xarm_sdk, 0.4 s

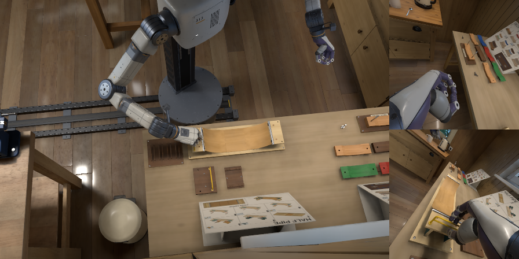R 467 -306 112, 11 17 -98, 60 78 20, 17, tips 15 31 125, 24 63 125, 7 62 125, -10 40 65, -22 40 59. L 537 379 201, 53 -58 -62, -43 -81 39, 0, tips 17 -40 104, 22 -51 106, 6 -44 66, -10 -42 58, -22 -40 53. Base. Camera 859 -592 1528, -28 21 -94, 57 82 1
right.set_servo_cartesian([466.9, -306.1, 112.4, 168.4, -1.0, 142.5])
right.set_gripper_position(148)
right.move_thumb(15.0, 30.8, 124.5)
right.move_index(23.6, 62.5, 125.5)
right.move_middle(6.6, 62.4, 125.5)
right.move_ring(-9.8, 39.8, 65.4)
right.move_little(-21.5, 39.5, 59.1)
left.set_servo_cartesian([537.3, 379.3, 201.4, 147.4, -43.0, -4.0])
left.set_gripper_position(0)
left.move_thumb(17.4, -40.4, 103.6)
left.move_index(21.6, -51.3, 105.9)
left.move_middle(6.3, -44.0, 65.7)
left.move_ring(-10.1, -42.1, 58.2)
left.move_little(-21.5, -40.5, 53.0)
base.move(0.0, 0.0, 0.0)

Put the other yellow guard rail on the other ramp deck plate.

right.set_servo_cartesian([471.1, -310.3, 135.3, 169.1, -1.1, 142.5])
right.move_thumb(15.0, 31.0, 124.5)
right.move_index(24.1, 62.1, 125.9)
right.move_middle(6.5, 61.7, 125.4)
right.move_ring(-9.8, 40.4, 65.8)
right.move_little(-20.6, 38.6, 60.0)
left.set_servo_cartesian([537.2, 379.5, 201.4, 147.4, -43.0, -4.0])
left.move_thumb(18.9, -49.1, 98.9)
left.move_index(22.2, -42.9, 101.1)
left.move_middle(6.3, -44.0, 63.1)
left.move_ring(-10.2, -42.9, 55.8)
left.move_little(-21.7, -41.5, 51.3)
base.move(-0.1, -0.2, 0.0)
